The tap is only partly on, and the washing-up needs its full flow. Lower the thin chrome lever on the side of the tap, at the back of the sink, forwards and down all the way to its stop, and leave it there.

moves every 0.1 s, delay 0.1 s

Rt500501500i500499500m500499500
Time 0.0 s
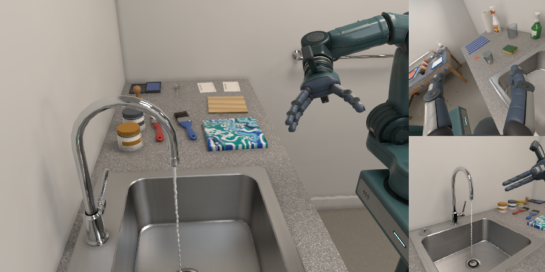C529 R556571400483529406413540528106t500437622i510562623m490562623e622546453

R496501502501501500500t500509500i500491500m500491500
R489503506502502500500t500512500i500488500m500488500
R480506512504504500500t500511500i500489500m500489500
R471509516505506500500t500509499i500490499m500490499
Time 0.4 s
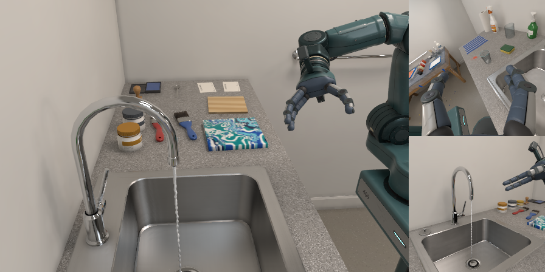C529 R551572403480532407414539532089t500447623i510551624m490551624e619546454

R465510519506508500500t500507499i500490499m500490499
R461511522507509500500t500506500i500489500m500489500
R459512523508509500500t500506500i500488500m500488500
R458513523508509500500t500506500i500488500m500488500
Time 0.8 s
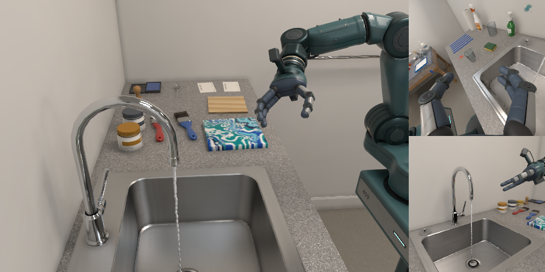C529 R535577412469541414418535546069t500455622i510539623m490539623e608547454

R457513522507510500500t500507500i500488500m500488500
R457512521507510500500t500508500i500488500m500488500
R457512519507510500500t500509500i500495500m500495500
R457513518507510500500t500509500i500495500m500495500
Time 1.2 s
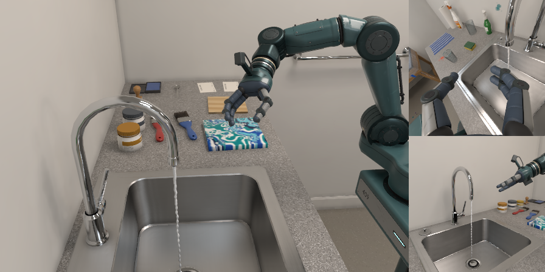C529 R515583422458550424426530560048t500464622i510527623m490527623e595550455

R456514516508510501500t500510500i500496500m500496500
R455514514508510501500t500503499i500496499m500496499
R455514511507510501500t500514497i500487497m500487497
R454514508507510502500t500503500i500499500m500499500
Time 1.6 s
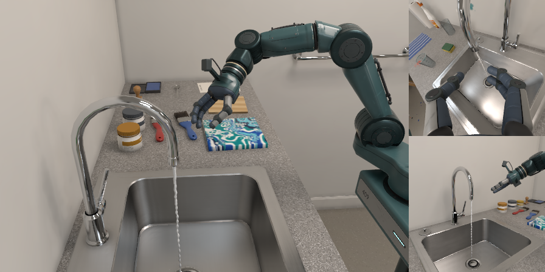C529 R495590429448557436435522573034t500473622i510521622m490521622e581554455

R454515504508510502500t500512498i500493499m500493499
R454516501508511502500t500499501i500505501m500505501
R455517498507511502500i500504501m500504501
R456518494507511502500e468518485
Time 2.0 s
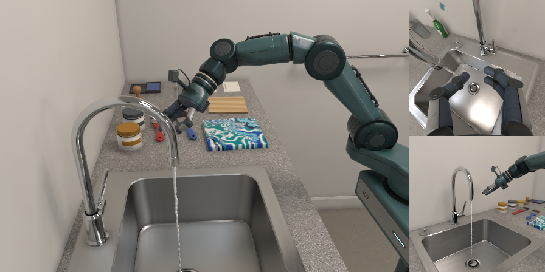C529 R475597431439562451446513583027t500478621i510520623m490520623e567560451

R460518490507511503500e471518483
R465517488507509503500
R473514488506508502500
R481511489504506502500
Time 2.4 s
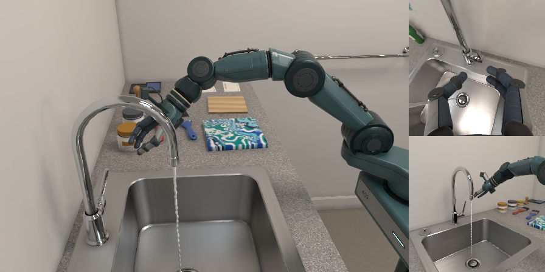C529 R459605427432565466458503591031t500477622i510522623m490522623e555567443

R489507493503504502500
hold
hold
hold
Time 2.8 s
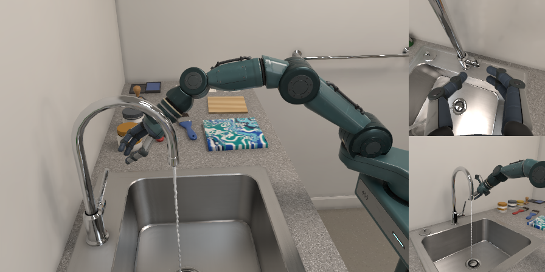C529 R455607425429564470461500592031t500477622i510522623m490522623e553568441

hold
hold
hold
R502499500
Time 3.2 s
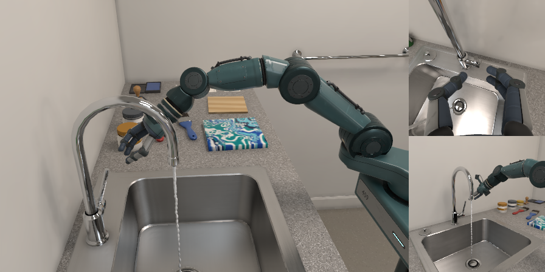C529 R455607425429564470461500592031t500477622i510522623m490522623e553568441

hold
hold
R500500500i500499500m500499500
R495504497t500504500i500495500m500495500
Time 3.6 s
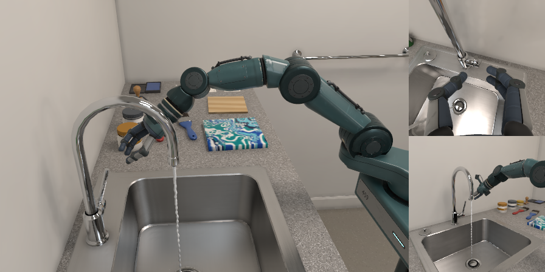C529 R455607425429564470461500592031t500477622i510522623m490522623e553568441

R488509494
R483513492t500504500
R480515491t500503499i500497499m500497499
R482515492t500509498i500493498m500493498
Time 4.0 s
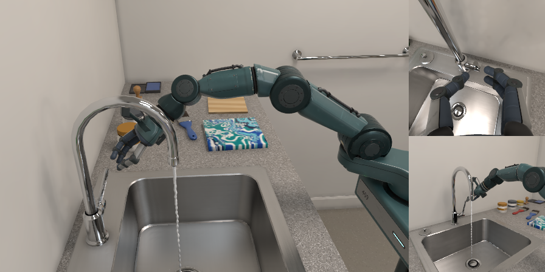C529 R448612422430564470461500592022t500481622i510518623m490518623e546575437

R486513493t500502500i500498500m500498500
R490509495t500506499i500495499m500495499
R494506497t500496501i500503501m500503501
R498503499
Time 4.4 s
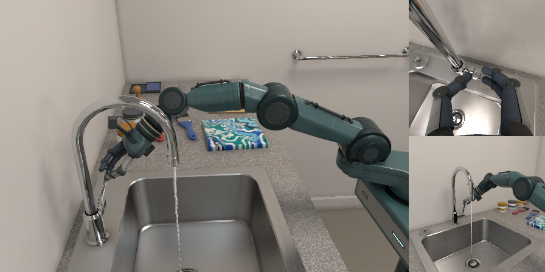C529 R443617419430564470461500592013t500486621i510514622m490514622e541582434

hold
Rt500498501
Rt500503500i500496500m500496500
Rt500504500
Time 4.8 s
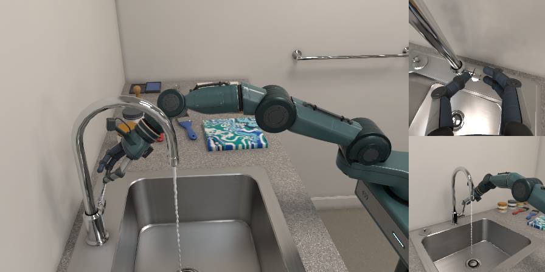C529 R442617419429564470461500592020t500482622i510516623m490516623e540583434

Rt500504500i500495500m500495500
Rt500504500i500495500m500495500
Rt500504500i500496500m500496500
Rt500504500i500495500m500495500
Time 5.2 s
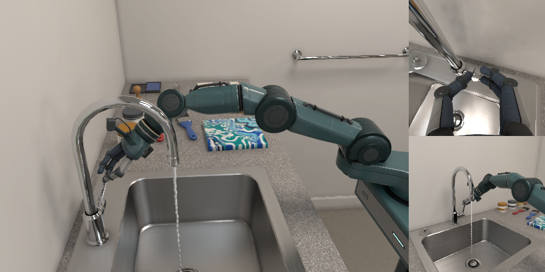C529 R442617419429564470461500592009t500487622i510511623m490511623e540583434

Rt500499500i500495500m500495500
Ri500495500m500499500
Ri500495500m500501500
R501499500t500505498i500498498m500496498
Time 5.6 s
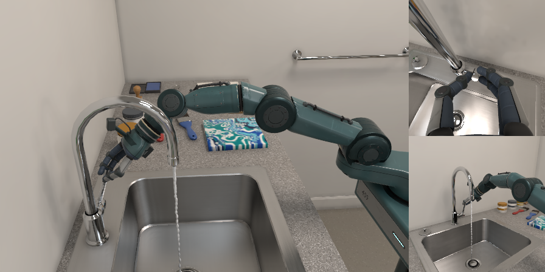C529 R442617420429564470461500592007t500486622i510505623m490509623e540583434

Rt500513495i500494496m500490496
Rt500514495i500493496m500489496
Rt500514494i500493497m500488495
R504500501499500502500t500515493i500492497m500485494
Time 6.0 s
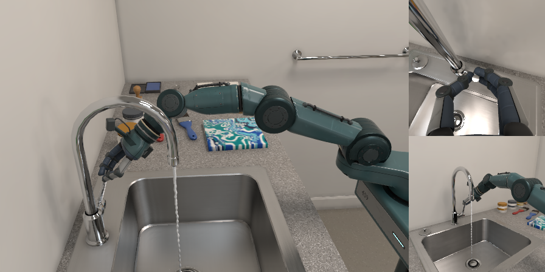C529 R442617419429564470461500592002t500489621i510502621m490509623e540583434

R506501501499500504500t500517491i500491495m500483492
R509502501499500505500t500518490i500490494m500482491
R512504501500500506500t500520489i500488493m500480490
R513505501500500506500t500522487i500487492m500478488
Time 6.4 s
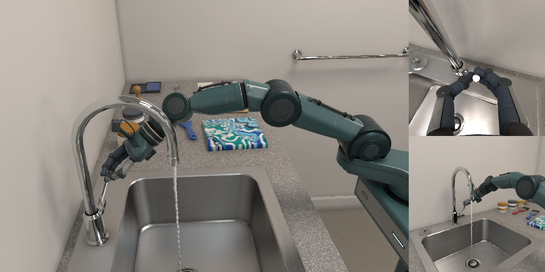C529 R445618419425559470461497592001t500490621i510502621m490508623e545579437

R513505502499500506500t500523486i500486492m500477488
R512505502499499507500t500523486m500477487
R512506502499500507500i500487493
R511506502500500506500
